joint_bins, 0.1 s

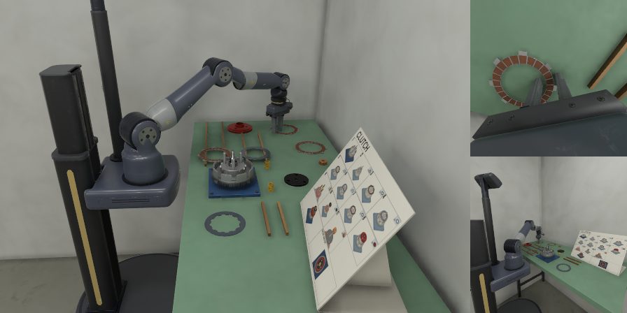R joints -35 70 30 0 81 84, 599 374 17, -1 -1 -100, -76 -65 2, 29. Torso joints 469. Base. Camera 323 -1191 653, 5 90 -44, 100 -5 0

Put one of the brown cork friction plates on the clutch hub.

128 128 128 128 128 128 68 128 128 128 128
